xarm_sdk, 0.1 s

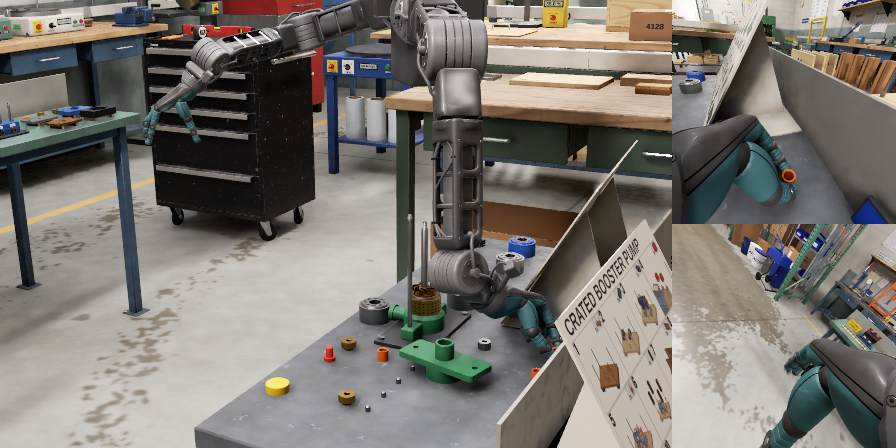R 612 -174 208, 0 0 -100, 100 0 0, 96, tips 15 -12 123, 21 106 124, 4 106 125, -13 107 122. L -114 687 17, -50 33 -80, 54 84 0, 8, tips 15 -28 125, 16 -59 126, 6 -43 74, -10 -40 66. Base. Camera 277 2028 663, -3 -95 -30, -100 4 -2
right.set_servo_cartesian([612.0, -173.7, 207.6, -180.0, 0.0, 90.0])
right.set_gripper_position(850)
right.move_thumb(14.9, -12.0, 123.1)
right.move_index(21.1, 105.6, 124.2)
right.move_middle(3.9, 106.3, 125.3)
right.move_ring(-12.5, 106.7, 121.6)
left.set_servo_cartesian([-114.5, 687.2, 17.1, 179.9, -36.9, 147.3])
left.set_gripper_position(69)
left.move_thumb(15.0, -28.1, 124.7)
left.move_index(15.9, -58.7, 126.2)
left.move_middle(6.3, -43.0, 74.1)
left.move_ring(-10.2, -40.0, 66.2)
base.move(0.0, 0.0, 0.0)

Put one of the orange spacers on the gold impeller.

left.set_servo_cartesian([-114.4, 687.3, 17.2, 179.9, -36.9, 147.3])
left.set_gripper_position(40)
left.move_thumb(15.0, -29.1, 123.7)
left.move_index(16.2, -56.4, 126.0)
left.move_middle(6.3, -43.3, 73.3)
left.move_ring(-10.2, -40.0, 66.3)
base.move(-0.1, -0.2, 0.0)
